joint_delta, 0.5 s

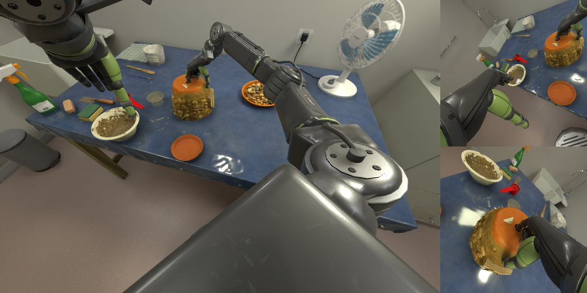R joints 73 43 -55 52 88 -70 -38, 641 -347 943, 0 0 -100, 77 64 0, 45, tips 15 5 124, 15 87 125, 6 44 75, -10 40 66, -22 39 59. L joints 119 12 -84 103 83 -96 90, 422 -42 1149, 0 0 -100, -100 0 0, 96, tips 15 12 123, 21 -106 124, 4 -106 125, -13 -107 122, -28 -104 102. Torso joints 398. Camera 80 -46 1355, 45 -34 -82, -60 -80 0

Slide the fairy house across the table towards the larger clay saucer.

R503496500494499500498483t501515500i501489500m500500496r500501496l501501498 L500500500500500500499500
